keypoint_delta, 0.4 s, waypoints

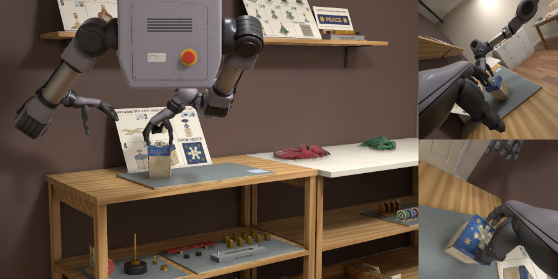R -198 291 2380, 0 99 14, -100 0 0, 72, tips 15 3 124, 24 90 126, 5 90 126, -11 40 66, -27 37 59. L -402 212 2245, 38 91 17, -82 42 -38, 96, tips 15 12 123, 26 -106 124, 5 -106 125, -16 -106 122, -40 -101 104. Base. Camera 443, 0 12 99, 100 0 0

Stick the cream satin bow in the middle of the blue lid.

R500498500490500500510500500t500507500i500494500m500493500r500500500l500500500 L500500500t500501500i500499500m500500500r500500500l500499499 B500500500
